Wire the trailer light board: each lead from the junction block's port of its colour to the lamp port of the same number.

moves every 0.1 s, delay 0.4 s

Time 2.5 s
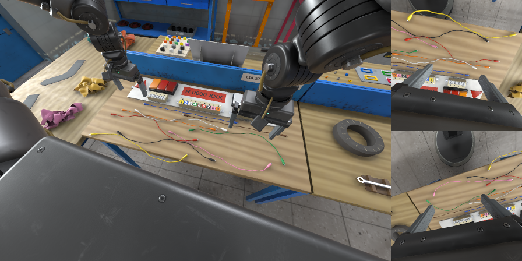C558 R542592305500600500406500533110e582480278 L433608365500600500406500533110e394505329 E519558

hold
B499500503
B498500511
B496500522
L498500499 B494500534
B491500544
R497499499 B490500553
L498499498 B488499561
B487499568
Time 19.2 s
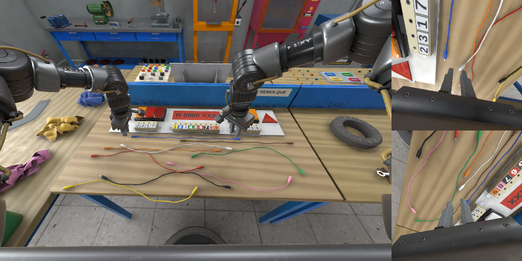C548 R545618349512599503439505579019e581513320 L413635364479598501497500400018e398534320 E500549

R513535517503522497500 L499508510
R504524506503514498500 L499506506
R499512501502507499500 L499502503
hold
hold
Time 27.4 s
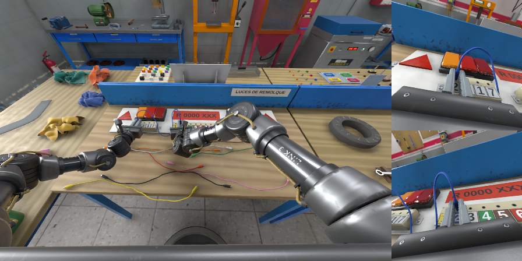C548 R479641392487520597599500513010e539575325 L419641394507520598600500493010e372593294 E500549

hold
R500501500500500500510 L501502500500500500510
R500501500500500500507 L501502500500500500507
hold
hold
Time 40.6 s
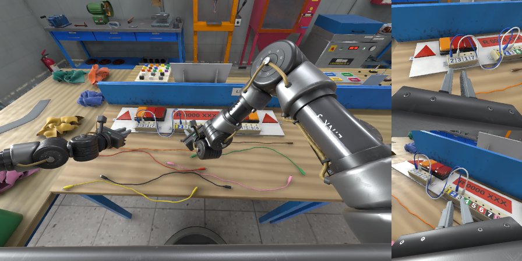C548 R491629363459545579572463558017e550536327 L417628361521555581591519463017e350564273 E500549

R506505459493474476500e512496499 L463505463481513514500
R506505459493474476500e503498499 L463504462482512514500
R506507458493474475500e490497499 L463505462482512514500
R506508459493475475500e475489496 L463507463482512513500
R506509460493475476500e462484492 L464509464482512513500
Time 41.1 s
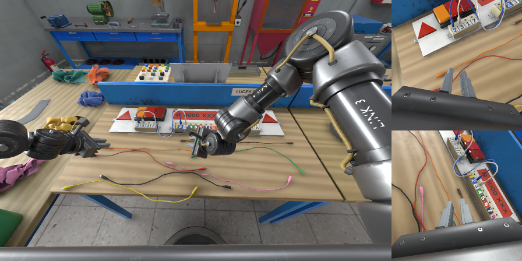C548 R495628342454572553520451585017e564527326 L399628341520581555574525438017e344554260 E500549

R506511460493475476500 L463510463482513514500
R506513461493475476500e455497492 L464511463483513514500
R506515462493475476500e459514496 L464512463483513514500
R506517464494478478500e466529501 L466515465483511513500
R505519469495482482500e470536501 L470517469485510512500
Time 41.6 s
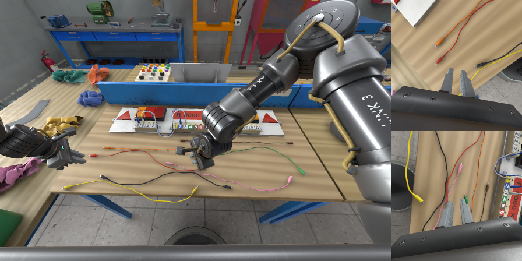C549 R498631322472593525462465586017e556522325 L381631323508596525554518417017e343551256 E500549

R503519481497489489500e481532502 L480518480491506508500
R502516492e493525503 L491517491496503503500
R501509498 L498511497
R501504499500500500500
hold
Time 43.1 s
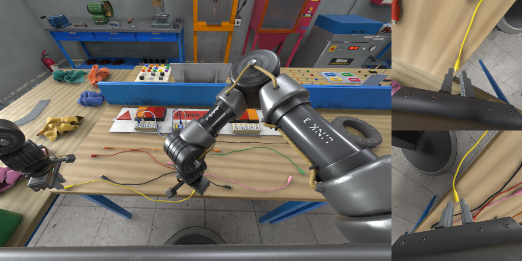C548 R500648300507599508422500563017e535544325 L363647303485599495530500405017e344554261 E500549

R499506502 L500506500
R499504501 L500504501
hold
hold
hold
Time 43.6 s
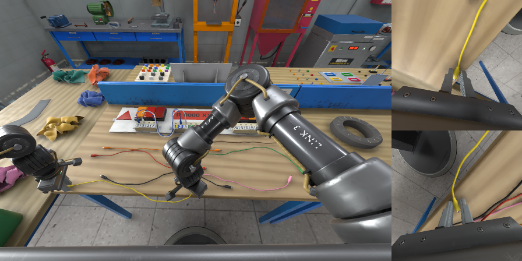C548 R498654301507599508423500563017e533550325 L364654304485599495530500405017e345556264 E500549

R500502500500500500483 L500502500500500500483
hold
hold
hold
hold
hold
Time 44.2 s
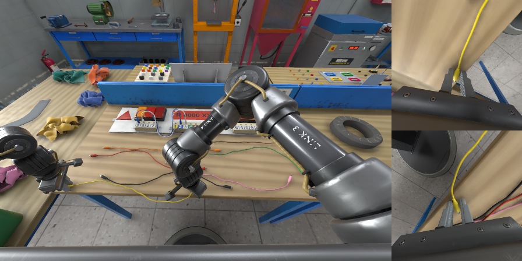C548 R498654301507599508423500563017e533551324 L364654304485599495530500405017e345556264 E500549

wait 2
R500495500 L500494502e500495501
R499487502500501501500 L502485503501499499500
R498474507501505506500 L508470509504497496500
R496465512503511512500 L516460514508494492500
R494461518505517518500 L523458521513491489500
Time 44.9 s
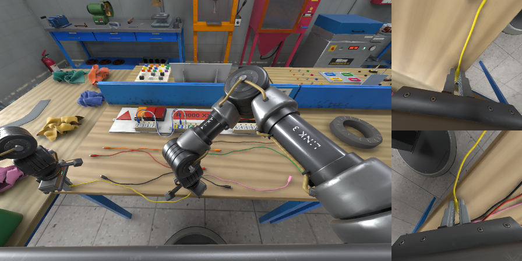C548 R498654301507599508423500563010e533551325 L364654304485599495530500405010e345556264 E500549

R493464523506521523500 L527464525515489487500
R490471530506524526500 L531474531517489485500
R487479536506524526500 L535485536517489485500
R486488540507524526500 L537493538517489485500
R485494542507524526500 L538496538517489485500
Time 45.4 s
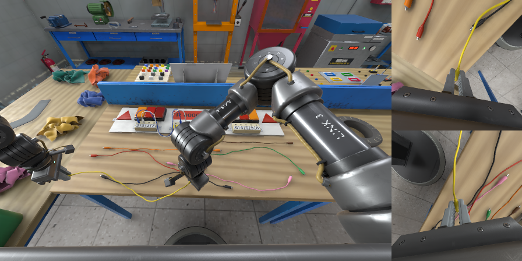C548 R496640306490599514436483575010e543541327 L371638311497600508540509409010e343552258 E500549

R485497543507525526500e533535503 L539498538518488485500
R485497543507524526500e532540500 L538498538518488485500
R485498542508524526500e529547497 L538498538518488485500
R486498542507524526500e528552493 L538498537518489485500
R488498539507523524500e520549491 L535498534516490486500
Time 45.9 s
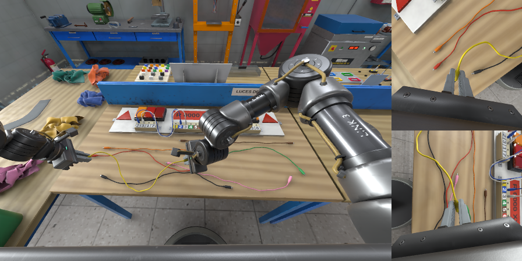C549 R489632325459584535487456589010e566546330 L389632328517591537560520423010e342552254 E500549

R489498536507521522500e511539492 L532499531515490487500e506512521
R488498534506520522500e495524496 L530499531515490487500
R488498535506520522500e474505502 L531499531515490487500
R488498537507520522500 L531499532515490487500
R488498540508522523500 L532499535516490487500
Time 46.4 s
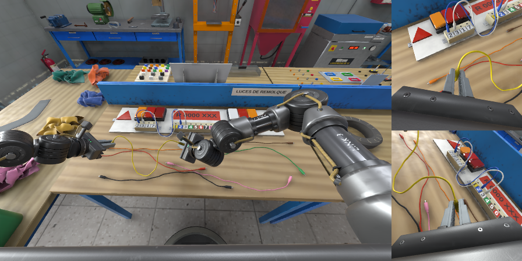C549 R482630346449557564542452577010e579567327 L407631346527571565579522443010e344557260 E500549

R488500542508524525500 L532501539517489486500
R488501543507524525500 L528503543517488486500
R489502542507523524500 L523505545516488486500
R490503540506519521500 L517506545515489487500e540543532
R491504535505513515500 L512506542513491490500
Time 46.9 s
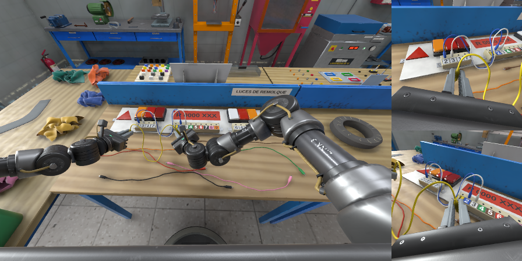C548 R477630365460531586582471549010e566573327 L423629363528545585592514462010e351568274 E500549

R493505528503507508500 L508506535508495494500
R494505521 L506507527
R496507514 L504509518
R497509507 L503511511
R498508502 L501510504
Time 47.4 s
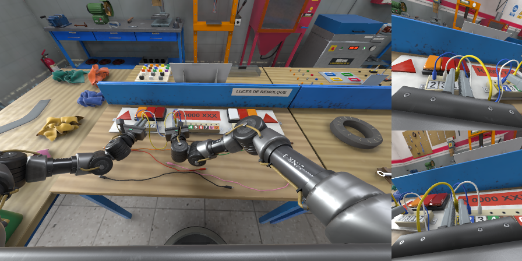C549 R474632385483511598599499517010e547587321 L433631385519517597598500481010e368589290 E500549

R499506500500500500500 L500507501
hold
L500501500
hold
hold
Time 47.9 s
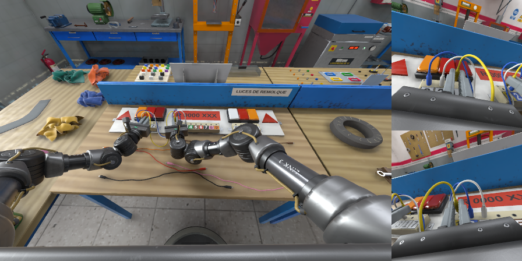C549 R472635391484511598599500516010e544593317 L434636392519516597598500481010e375593295 E500549

R500500500
R499503500 L500502500
R499506500 L501505500
R500508500 L501508500
R500510500499500500500 L500510499499499500500
R500513500498500500500 L500513500498499501500
R500515500 L500517500497500501500
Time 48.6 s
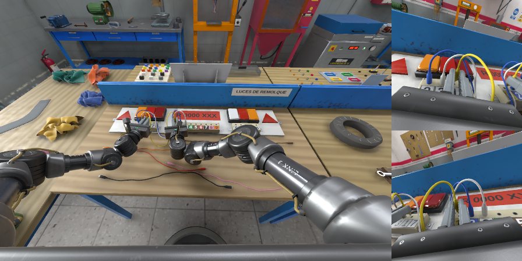C548 R472637391484510598599500516010e543594317 L434637392519516597598500481010e375593295 E500549

R500515500497500499500 L500517500
R499514500 L501514501
hold
L501510501
hold
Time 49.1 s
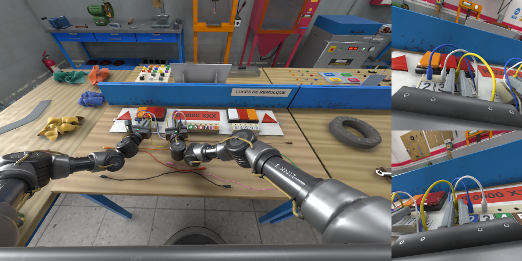C548 R472640392484509598599501516010e541597316 L433640394518516597598500482010e377596297 E500549

R499516500 L501512501
R499521500495499499500 L501516501496501501500
R499523500 L501518501
R499521501 L501519501
R499515500496500498500 L501514501496500501500
R500504500498500498500 L501506501498500500500
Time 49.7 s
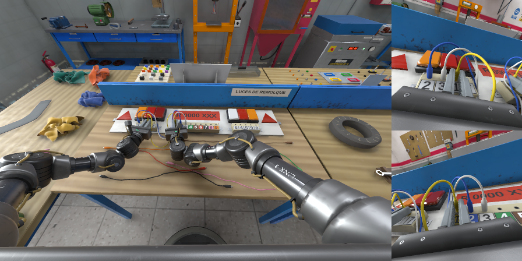C548 R472640392484510598599501516010e540598316 L433641394518515597598500482010e377597297 E500549

R500498500 L501502501499501500500
R500497500499499500500 L501501501
hold
hold
R500497499500500500500
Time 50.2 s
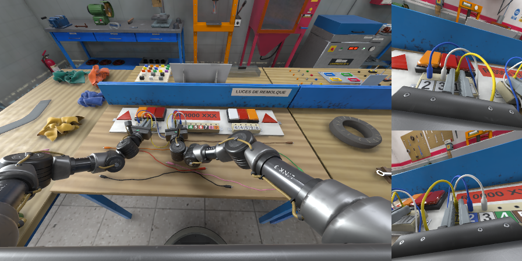C548 R472640391484509598599500516010e540598315 L434640393517515597598500482010e377597295 E500549

hold
hold
R500497499501500500510 L501501500500500500510
R500497499501500500507 L501501500500500500507
hold
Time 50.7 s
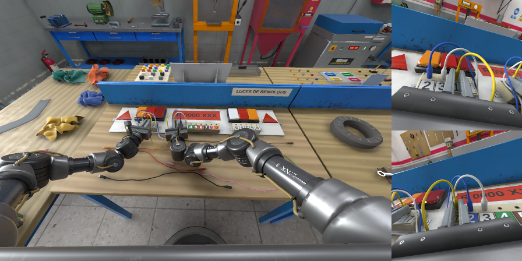C549 R472640391484511598599500517010e542597315 L434640392518515597598500482010e377596294 E500549

hold
hold
Re497491505
R499500500e495482508 Le500497503
Re493477509
Re492478508
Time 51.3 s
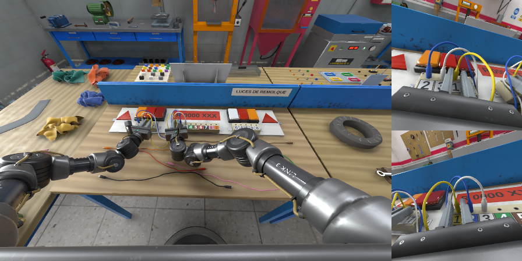C548 R472639391484510598599500517017e542596316 L434641392518515597598500482017e377597295 E500549

Re492479507 L500501500
Re491480505
Re489482503
R501500498e490484502 L500499499
R502499492e496488503 L499498493
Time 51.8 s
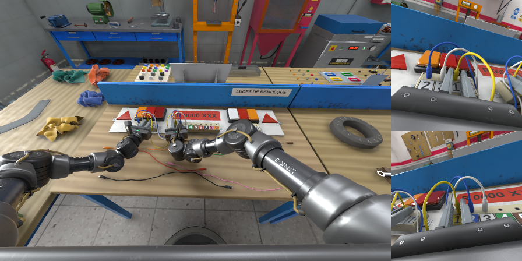C548 R472639391483510598599500517017e539588319 L434641392518515597598500482017e377596295 E500549

R503497485498499499500 L497497486499501502500
R506495473493495493500 L495495475494505507500
R509490465489491487500 L493490468490510512500
R511485461484487482500 L491486465486514517500
R513481462482484479500e558480514 L489483465483517521500
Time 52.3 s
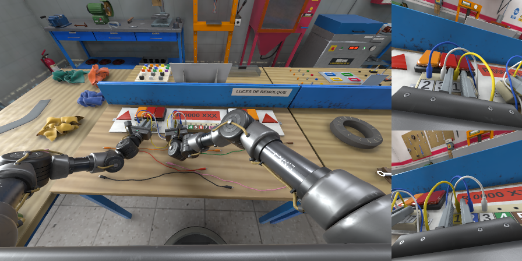C549 R472639389483509598599500517017e535579320 L434640391518515597598500482017e377595295 E500549

R514480467483483479500e558495507 L488483469483517521500
R514482472484485481500e548513502 L488485473484516519500
R519486475484485481500e536518497 L484487475484516519500
R528489477482484479500e525502500 L477487475483517521500
R538494480481483477500e521480503 L469490477481518524500
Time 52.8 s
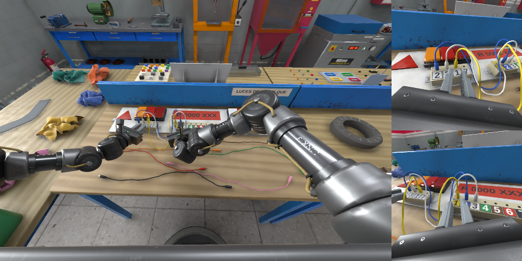C548 R477634373473535590592483535017e554568328 L430635377528538588592517463017e361578287 E500549

R544499485480483476500e521464505 L464495481480519525500
R546505489480483476500e518454504 L461501486480518524500
R545508490479483476500e511451502 L459504489480518524500
R544509490479483476500e504455501 L459506491480518524500
R543510490480483477500e499460499 L459507491480518524500
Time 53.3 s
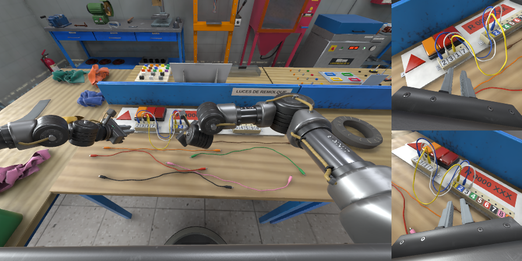C548 R488627360469568566569469565017e571568328 L420629364531570564567532433017e353555282 E500549

R544512490480482477500e489465499 L460510491480519524500e528481533
R543515490480483477500e479472499 L462514491481518524500
R540515492481484477500e472480500 L464515494482517523500
R537520492483485480500e471497501 L467522493484515520500
R528520494487489485500 L475522495488511515500
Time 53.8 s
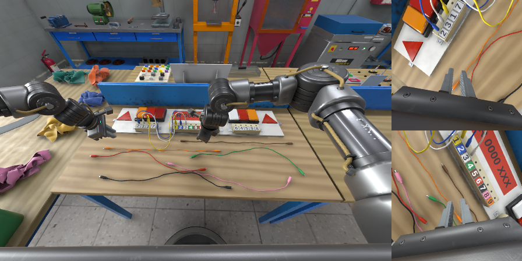C548 R511631354488594531532474591017e576547329 L400631358512595529529525408017e359543291 E500549

R516520496493494492500 L486520497494506508500
R506515498 L496513499498502503500
hold
hold
hold
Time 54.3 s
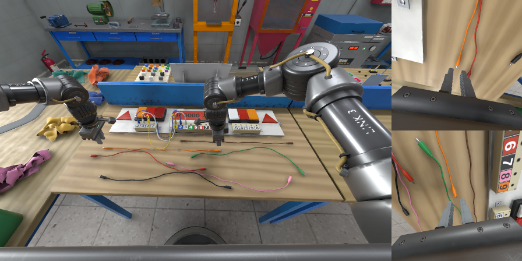C549 R530640350518598502501498600017e566541329 L384640354482598502497502400017e373541305 E500549

L500500500
R499501500 L500501500
R497506500500501500500 L502506500
R495512500500502500500 L505512499500499500500
R494519500500502500500 L506519500e503517504
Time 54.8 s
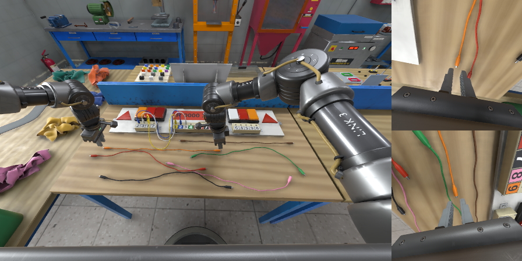C548 R531643350520598500500500600017e564543329 L382643354479598501495500400017e375543307 E500549

R494522501500502500500 L505522500e502521503
R496520501 L503520500e501519502
R498514500 L502514500
R500509500 L501509500
R501506500 L501506499
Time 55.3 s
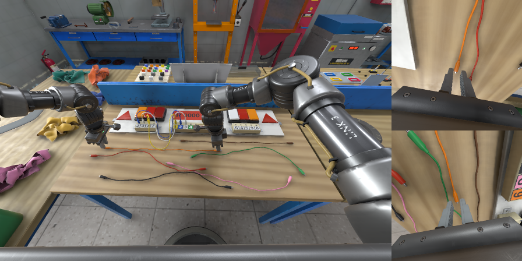C548 R529649350520598500502500600017e562547330 L384649354479598501496500400017e376546308 E500549

R501503500
hold
R500502500500500500483 L500502500500500500483
hold
hold
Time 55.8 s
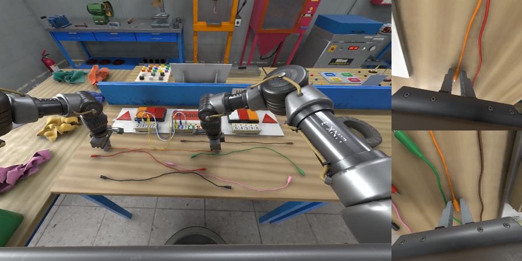C548 R528655350520598499503500600017e559553330 L385655354479598501496500400017e377552309 E500549

hold
hold
hold
hold
hold
R501498501 L501495502
